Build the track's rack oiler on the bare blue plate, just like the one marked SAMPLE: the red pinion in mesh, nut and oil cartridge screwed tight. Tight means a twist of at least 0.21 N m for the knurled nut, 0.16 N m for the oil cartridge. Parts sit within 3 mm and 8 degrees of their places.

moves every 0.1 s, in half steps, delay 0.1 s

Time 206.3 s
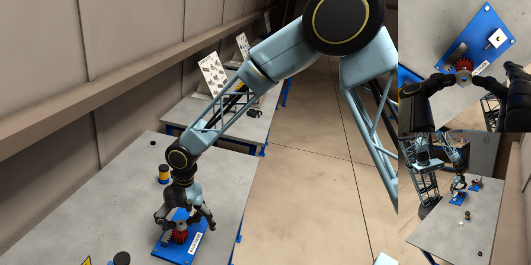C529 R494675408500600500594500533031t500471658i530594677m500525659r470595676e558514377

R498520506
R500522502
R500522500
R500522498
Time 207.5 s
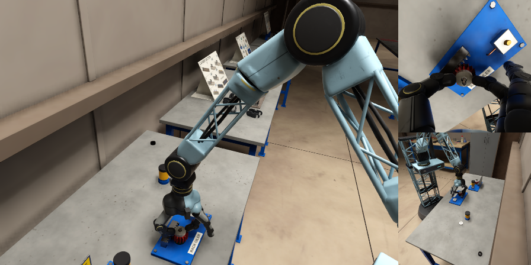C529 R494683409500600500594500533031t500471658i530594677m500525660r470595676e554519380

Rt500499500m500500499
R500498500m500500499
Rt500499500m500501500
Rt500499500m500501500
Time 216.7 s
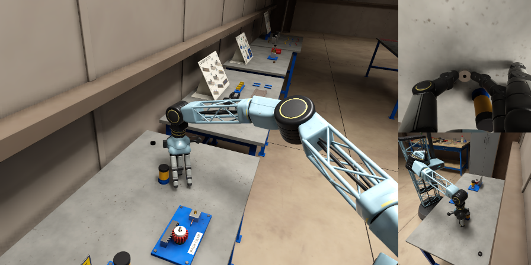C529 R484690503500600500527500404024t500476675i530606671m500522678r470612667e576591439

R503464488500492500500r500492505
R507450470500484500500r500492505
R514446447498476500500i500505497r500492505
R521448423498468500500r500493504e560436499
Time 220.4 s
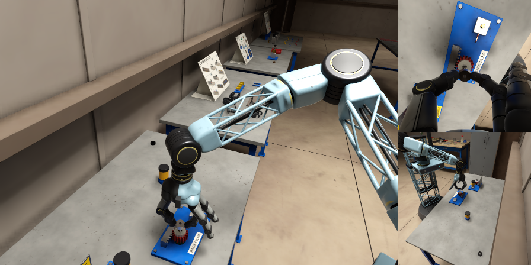C529 R493670407500600500600500490024t500476675i530607671m500523678r470597676e596554432

R500508504
R500510500
R500510500
R500510500
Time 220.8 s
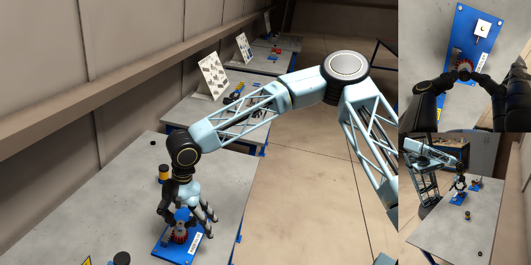C529 R494672408501600500600499490024t500476675i530607671m500523678r470597676e596555432

R500512500
R500512500
R500510500
R500508498
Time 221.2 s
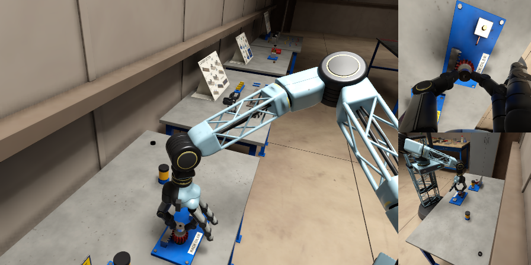C529 R494674408500600500600500490024t500476675i530607671m500523678r470597676e595556432

R500498500
R500498500
hold
hold
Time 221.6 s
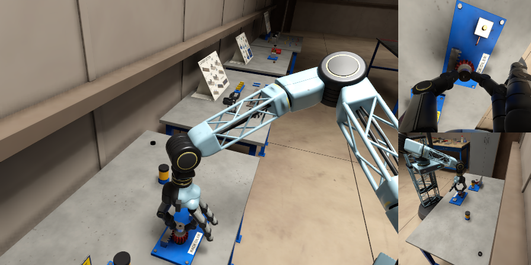C529 R494674408501600500600499490024t500476676i530607671m500523678r470597676e595556432

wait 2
R500500498500520502500t500511496m500481493
R500500498500542502500t500509497m500484494
R500500500500562502500t500508497m500486495e495478488
R500500500500578500500t500508498m500487496
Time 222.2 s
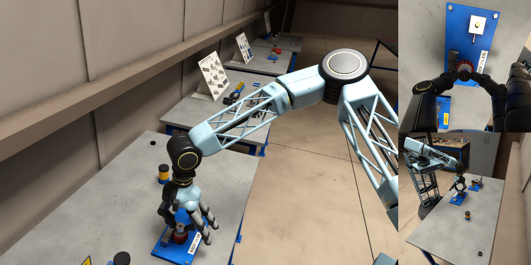C529 R494674408500600500593500463024t500475676i530607671m500523678r470597676e594552431

R500500500500586500500t500507498
R500500500500586500500e487466477
R500500500500586502500m500488496
R500500500498586502500
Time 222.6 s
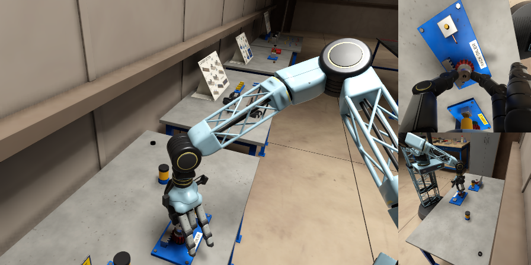C529 R494675408500600500551500414024t500475676i530607671m500523678r470597676e591545425

R500500500500586500500e483468473
R500500500500586500500
R500500500500588500500m500489497
R500500500500590500500
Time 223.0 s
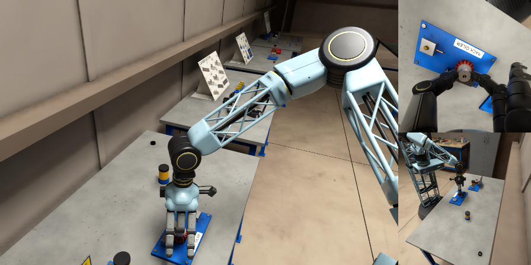C529 R494674408500600500488500401024t500475676i530607671m500522678r470597676e587537419

R500500500498588500500e479470469
R500500498498588500500
R502500500500590500500e477470467
R500500498500592500500t500506498m500490497
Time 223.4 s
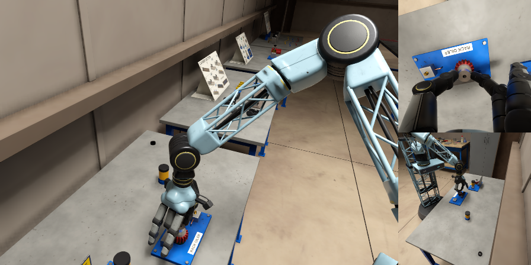C529 R494674408500600500422500437025t500475676i530607671m500523678r470597676e582530411

R500500498500594500500m500491497
R500500498500594500500e474472461
R500500498500594500500
R502500500500594500500
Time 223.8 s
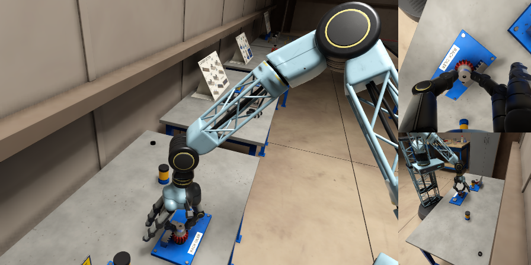C529 R494675408500600500400500495025t500475676i530607671m500523678r470597676e576524403

R500500498500596500500t500507498m500490497
R500500498500598500500t500507498m500488496e474480461
R500500498500598500500t500508498
R500500498500598500500
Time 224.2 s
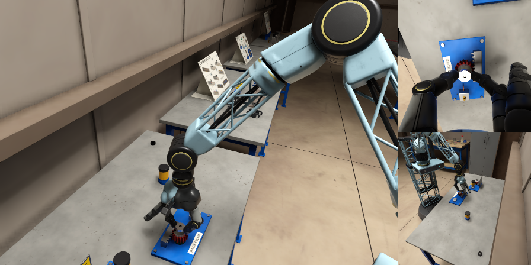C529 R494675408500600500429500570024t500475676i530607671m500523678r470597676e570519394

R500500498500600500500
R500500498500602500500
R500500498500602500500e472488463
R500500498500602500500t500506498m500489496
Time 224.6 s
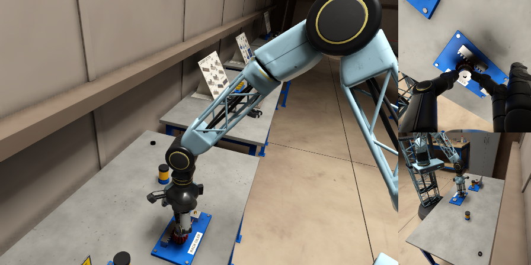C529 R494675408500600500488500599024t500476676i530607671m500523678r470597676e563516384

R500502498500604500500t500505498
R500502498500602500500m500490497
R500500498500602500500t500506498m500488496
R500500498500602500500t500508498m500484495e476496463
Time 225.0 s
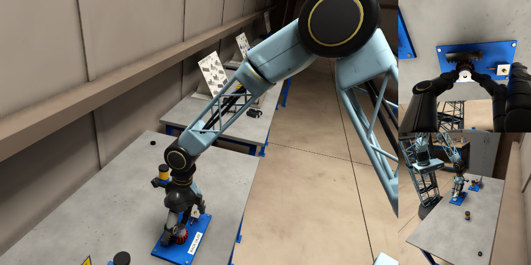C529 R494675408500600500562500579025t500476675i530607671m500524678r470597676e557514375

R500500498500602500500m500483494
R502500498500602500500t500508497
R500502496500604500500t500508497m500485495
R500502496500606500500m500487496
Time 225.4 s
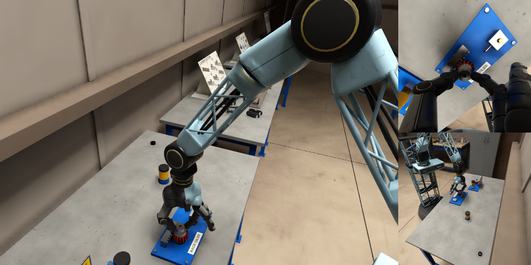C529 R494675409499600500599501512024t500476676i530607671m500523677r470597676e551514367

R500500498500606500500t500507498e470502463
R500500496500594498500
R500502498500554498500m500486496
R500502496500516500500m500487496
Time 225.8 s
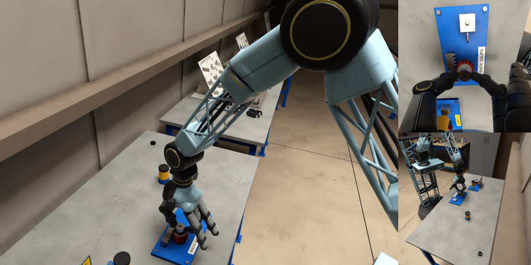C529 R494675409500600500586500450024t500475676i530607671m500523677r470597676e546514360

hold
Rm500488496
Rt500505499m500492498
R500500498500490500500t500501499m500498499
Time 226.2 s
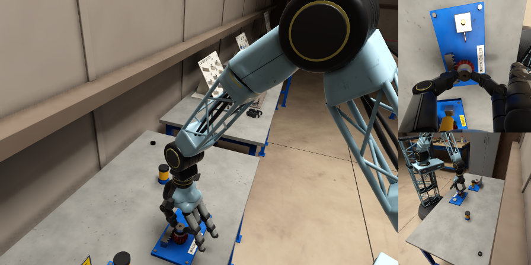C529 R494675409499600500586501449025t500475676i530607671m500523678r470597676e546514360

R502502500500480500500t500499500m500501500e498502500
R502502500498462498500
R502502500500442498500t500499500m500501500
R502500502500418500500m500501500
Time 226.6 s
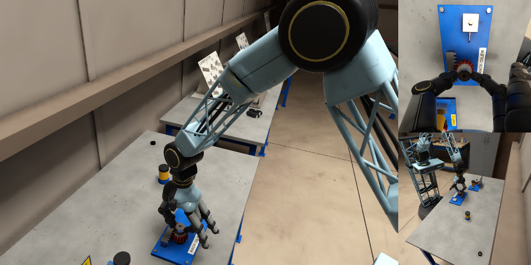C529 R494675409500600500597500474028t500473676i530607671m500524678r470597676e547514361

R502500500500402500500t500497500m500503500
R500500500500396500500t500497500
R500500500500394500500
R500500502500394500500i500506496r500509495
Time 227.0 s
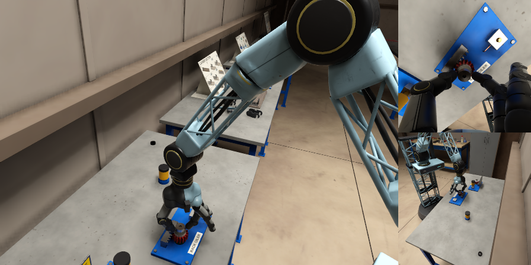C529 R494675409500600500587500549033t500470676i530607671m500527678r470597676e552514369

R500500502498396500500i500507495m500501500r500516491
R500500500498396500500r500516490e534504548
R500500500500396502500i500511492r500514490
R500500500500396502500r500511491
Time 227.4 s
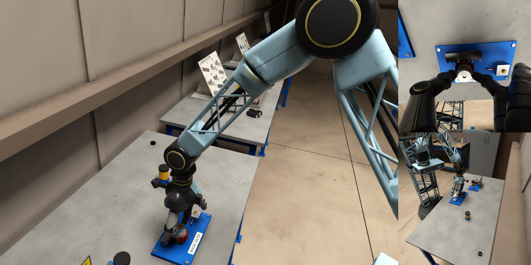C529 R494675409500600500526500597035t500470676i530615666m500527678r470614666e558515378

R500500500500396500500i500509492r500510492
R500500500500396500500i500506495r500507494e532512545
R500500500500398500500
R500500500500398500500
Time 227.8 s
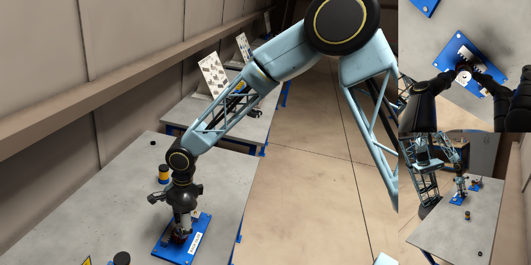C529 R494675409499600500450499586035t500469676i530624657m500528678r470624658e565517387

R500500500500400500500
R500500500500402498500e532520547
R500500500500402498500
R500500500498400500500
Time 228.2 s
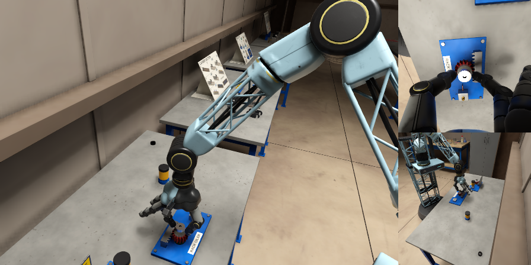C529 R494675409500600500404500528035t500469676i530624657m500528678r470624657e571521396

R500502498498400500500
R500502500500404500500
R500502500500406500500e528528541
R502500500500406500500
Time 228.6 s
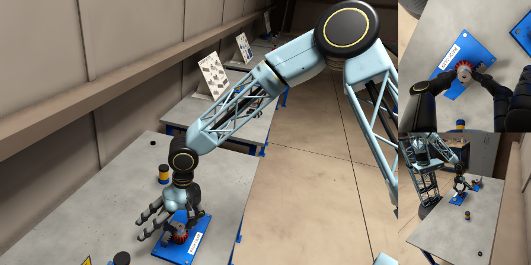C529 R494675408500600500411500455035t500469676i530624657m500528678r470624657e577526405

R502500502500406500500
R500500498500406500500e526532541
R498500498500408500500
R500502500500408500500e524536539
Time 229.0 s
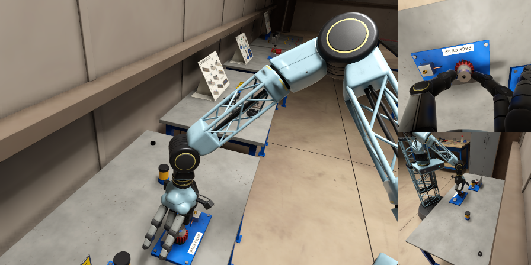C529 R494675408500600500462499408035t500469676i530624657m500528678r470624657e583533414

R500502500500410500500
R500500500502412500500
R500500500502440500500e515524523
R500500500500478500500
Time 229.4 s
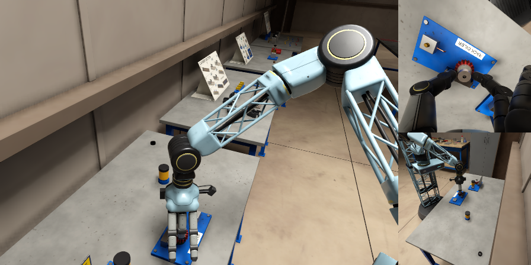C529 R494675408500600500521500402035t500469676i530624657m500528678r470624657e588539421

hold
hold
R502500500500504500500t500502499
R502500500500508500500t500505499m500496500
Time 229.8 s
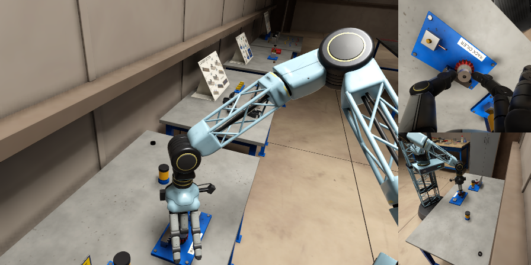C529 R494675408500600500521500402035t500470676i530624657m500528678r470624657e588540421

R502500500500514500500t500505500
R500500500500520500500t500504500m500496500
R500500500500534500500m500497499r500499501
R500500500500550500500t500506498i500497502m500490497r500495504
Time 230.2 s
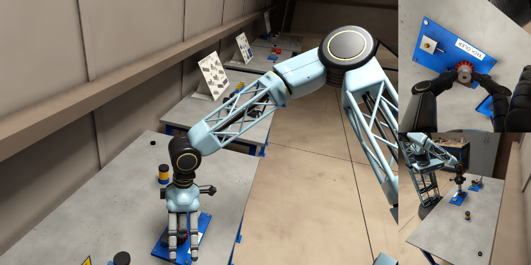C529 R494675408500600500500500400027t500474676i530624658m500524678r470624657e587538419

R500498500500568500500t500511496i500493506m500483494r500493506
R500498500500584500500t500512495i500493506m500481493r500492506e481470469
R500498500500590500500t500513496i500492506m500481493r500492506
R500498500500592500500i500492506r500492506
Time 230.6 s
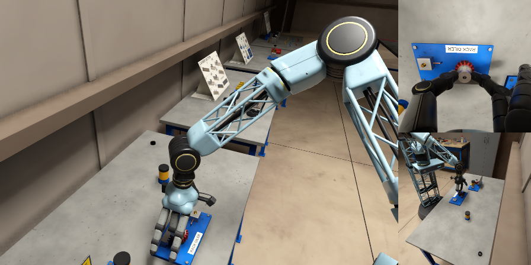C529 R494676408500600500441500419024t500476675i530615665m500522677r470615665e582531413

R500498500500592500500t500512496i500492506r500492505
R500498502500594502500i500492505r500492505e476472463
R500498502500594502500t500511496i500493504m500483494r500492505
R500498502500594500500i500497502r500492505
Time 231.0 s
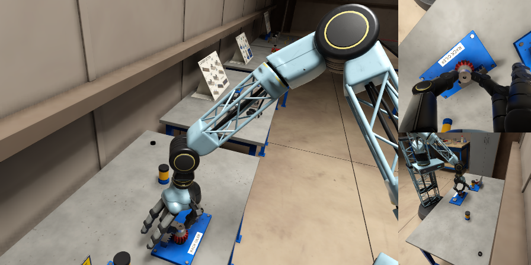C529 R494676408499600500403499478024t500476675i530605671m500523677r470605671e576525404

R500498502500596500500t500510497i500495503r500492504
R500498502500598500500m500483494r500492504e474480463
R500498502500598500500i500497501m500484495r500494503
R500498502500600500500t500510497i500498501r500496502
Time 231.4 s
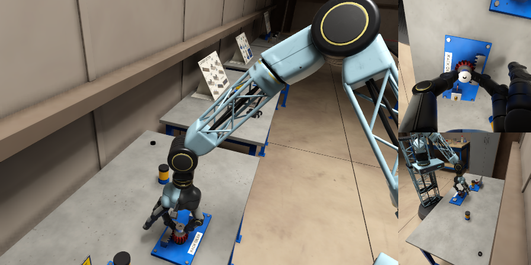C529 R494676408500600500409500541024t500475675i530602674m500522677r470597675e570520395

R502498502500600500500t500509497i500498501m500485495
R502500502500600500500i500496502m500487495
R502500502500604500500t500508497i500497501m500488496
R502500502500606500500m500489496e474488461
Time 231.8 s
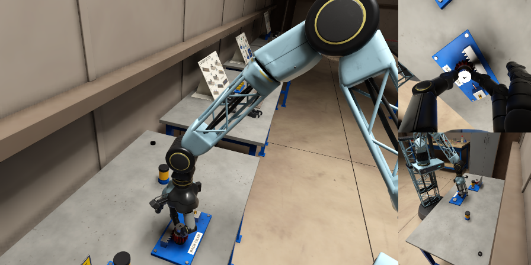C529 R494676409500600500464500593024t500475676i530598675m500522677r470595676e563517386

R502498500500604500500i500498501
R504498500500604500500i500497501m500488496
R502500500500604500500
R502500500500604500500
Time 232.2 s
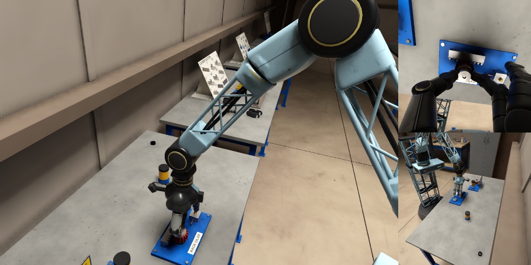C529 R494676409499600500541501591024t500474676i530595676m500522677r470595676e557515377

R502498500500604500500e474496461
R502498498500606500500t500510497m500488496
R502500498500606498500
R502500498500604498500
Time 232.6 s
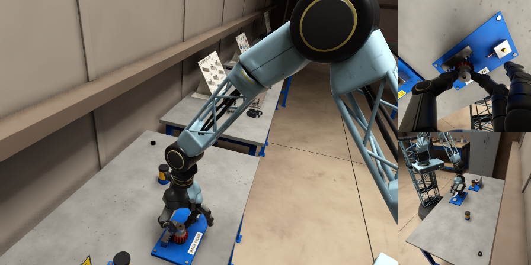C529 R494676409499600500594501534024t500474676i530595676m500522677r470595676e551514368

R502500498500604500500e474500463
R502498498500604500500
R500498498500602500500
R500500498500568498500
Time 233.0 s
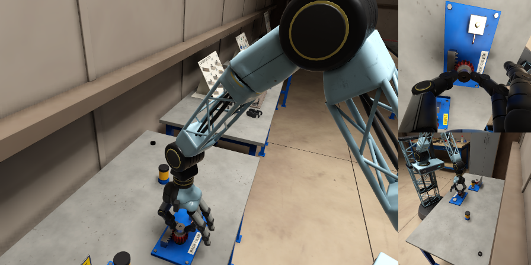C529 R494676409499600500590501457024t500474676i530595676m500522677r470595676e545515360

R500498500500526498500
Rt500509497m500489496
hold
Rt500507498m500491497
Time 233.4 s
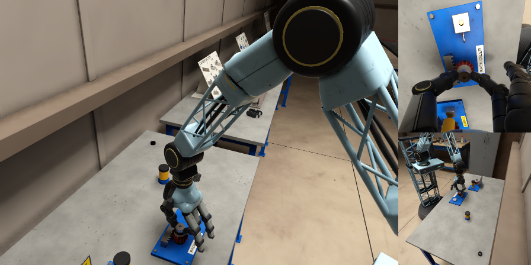C529 R494676409500600500585500447024t500474676i530595676m500522678r470595676e543515358

R500500500500494500500t500503499m500496499
R500500500500484500500t500499500m500500501
R500500500500468500500m500501500e502498500
R500500500500450502500t500499500
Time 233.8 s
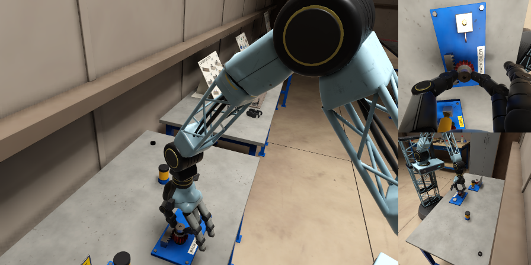C529 R494676409500600500593500462027t500473676i530595676m500524678r470595676e544515358

R500500498500426500500t500499500m500501499
R502498502500406500500t500497500m500502499
R500498502500398500500t500496500m500503500
R500500500500396502500t500497500i500502499r500502499
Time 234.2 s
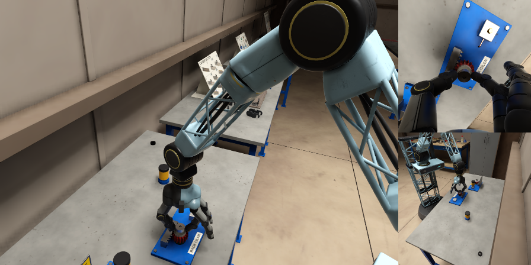C529 R494676409500600500598500522032t500471676i530595676m500526677r470595676e548514364

R500500500500396502500t500499500i500515492r500515492
R502500500500396500500i500517491m500501500r500520489
R500498500500396500500i500516490m500501500r500520488e532502543
R500500500500396500500i500515489r500515489
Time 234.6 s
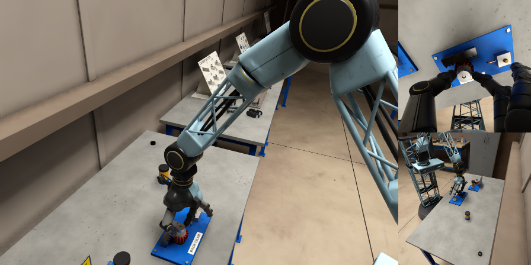C529 R494676409500600500553500585035t500470676i530611668m500527678r470614666e554514373

R500500502500396500500i500513490r500510492
R500500500500396500500
R500500500498396500500i500505496r500505496e534508548
R502500500498396500500
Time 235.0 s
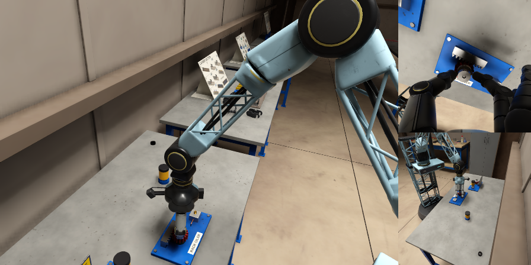C529 R494675409500600500467500594035t500470676i530624657m500528678r470623658e560516382

R500500500500396500500
R500500498500396500500e532514545
R500500500500398500500r500502498
R502500502500400500500
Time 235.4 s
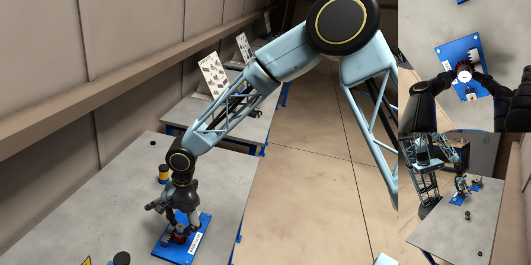C529 R494675409500600500414500551035t500470676i530625657m500528678r470623658e567518391

R500500500500402500500
R498500498500402500500e532524545
R500502500500402500500
R502500502500404500500
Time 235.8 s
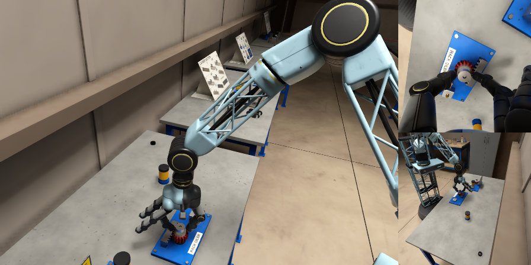C529 R494676409499600500402499478035t500470676i530625657m500528678r470623659e574523400

R502500498500406498500
R500500500500406500500e528530543
R500502500500406500500
R502500500500408500500
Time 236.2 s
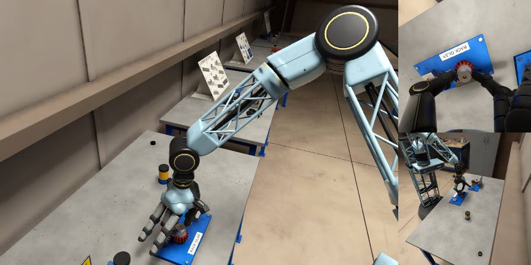C529 R494676409500600500441500419035t500470676i530625657m500528678r470623659e580529409

R500500498500410500500e526532539
R500500500500410500500
R502500502500410500500
R500500500500434500500e517528527
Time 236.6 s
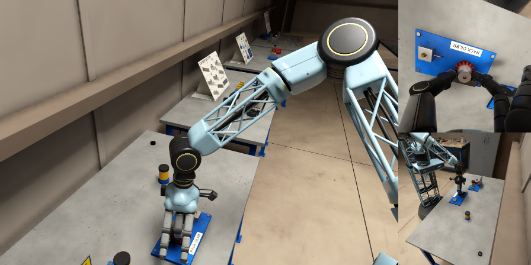C529 R494675408499600500506500400035t500470676i530625657m500528678r470623659e585535417

R500502500500472500500
hold
hold
R500498498r500502498
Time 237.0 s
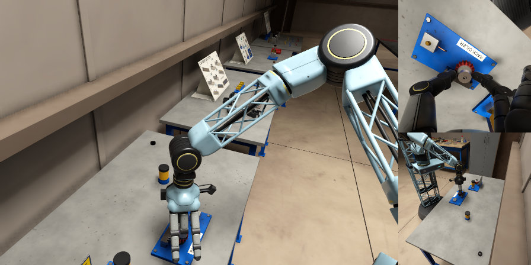C529 R494676408499600499519500402035t500470676i530625657m500528678r470623659e587537419

R500500500500504500500t500504500m500497500
R500500500500508500500t500505500m500495500
R500500500500512500500t500505500
R500498500500520500500t500502499m500497499
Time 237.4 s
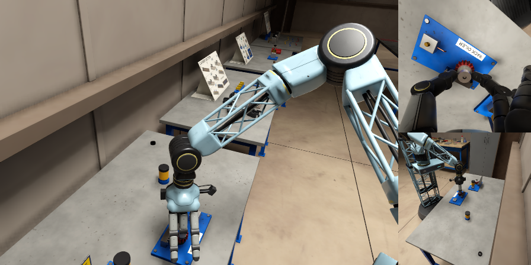C529 R494676408499600499513500401028t500473676i530625657m500524678r470622660e586537418

R500500500500534500500t500506498i500496504m500491497r500500499
R500500500500550500500t500511496i500493506m500484494r500497503
R500500500500570500500t500512496i500493506m500480493r500493505e481476473
R498498500500586500500i500492506r500493505
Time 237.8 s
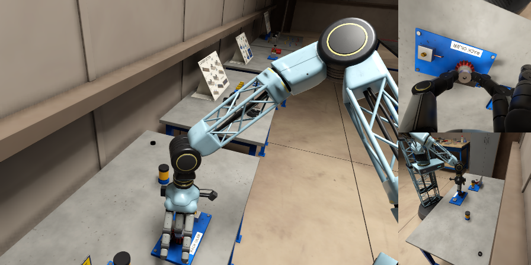C529 R494676408499600500476500403024t500476675i530619662m500523677r470617664e583532414

R498498500500592500500t500512496i500492506r500492506
R498498502500592500500i500492506r500492505e476472465
R500498502500592500500i500492505r500492505
R500498502500596500500i500492505
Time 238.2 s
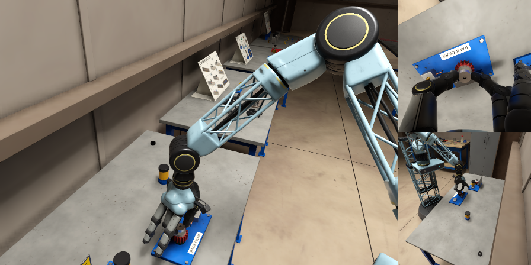C529 R494676408500600500419500441023t500476675i530610669m500523677r470607671e577526406

R498498502500598500500t500511496i500493504r500494503
R500498502500596500500t500510497i500493504m500482494r500494503
R500498504500596500500e476480463
R500500502500600500500t500510497i500495502m500483494r500495503
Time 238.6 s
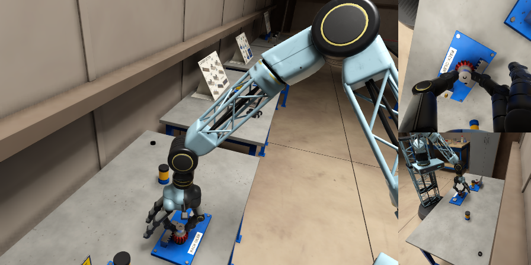C529 R494676408500600500401500511024t500476675i530601674m500522677r470600674e571521397

R502498504500602500500t500509497m500484494r500495502
R502498504500602500500i500497501m500486495
R502500502500600500500t500508497i500496502
R502500502500600500500m500487495r500499500e474488463
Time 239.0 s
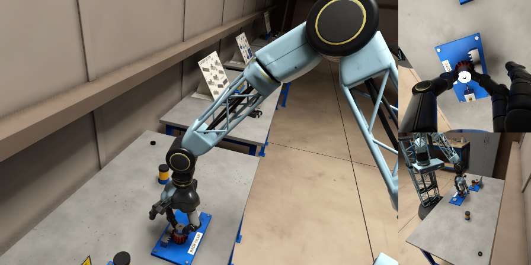C529 R493676408499600500444500583024t500475675i530596676m500522677r470595676e564517387

R502500502500602500500
R504500502500604500500
R504498502500606500500t500511497m500485495
R504500500500606500500t500512496m500484494
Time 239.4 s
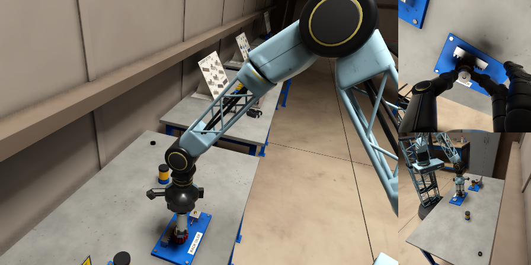C529 R493676409499600500510500600024t500475675i530594677m500522677r470595676e558515379

R504500500500606498500e472494461
R504498500500606498500t500511497m500485495
R504500500500608500500m500486495
R502500498500608500500
